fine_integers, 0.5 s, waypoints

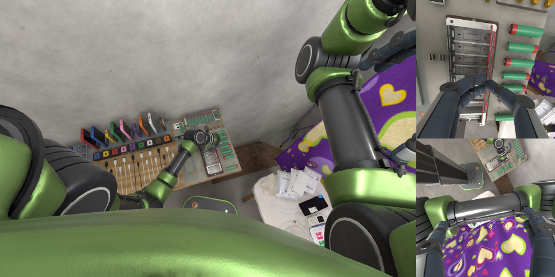R 271 -207 1622, 0 0 -100, 100 0 0, 126, tips 0 -75 146, 12 74 147, -12 74 147. L 440 41 909, 8 -8 -99, 43 -90 11, 0, tips 0 8 144, 12 -7 146, -12 -7 146. Base. Head 10 66. Camera 92 10 1814, 40 7 -91, 17 -99 0
27074,-20657,162220,-22208,-22208,15,12610,0,-7484,14559,1152,7362,14675,-1151,7362,14675,44023,4060,90857,29667,6798,962,0,0,805,14427,1151,-680,14606,-1151,-680,14618,0,0,0,1696,11490

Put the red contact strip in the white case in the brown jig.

27136,-20670,162208,-22205,-22205,36,12610,0,-7483,14560,1151,7361,14675,-1151,7361,14675,43954,3874,90231,29655,6693,559,0,0,261,14173,1151,-269,14417,-1151,-265,14427,15,-2,0,1679,11474
